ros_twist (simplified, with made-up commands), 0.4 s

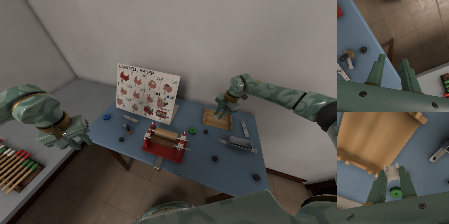R 498 -378 94, -3 17 -99, -96 -27 -2, 23. L 393 260 195, 0 -1 -100, -32 95 -1, 28. Base. Camera 145 -15 588, 66 -13 -74, -19 -98 0

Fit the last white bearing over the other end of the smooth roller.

right_twist: {linear: {x: -0.013, y: 0.147, z: 0.025}, angular: {x: -0.02, y: 0.01, z: 1.62}}
right_gripper: {position: 0.001}
left_twist: {linear: {x: 0.000, y: 0.000, z: 0.000}, angular: {x: 0.00, y: 0.00, z: 0.00}}
left_gripper: {position: 0.028}
cmd_vel: {linear: {x: 0.000, y: 0.000}, angular: {z: 0.000}}
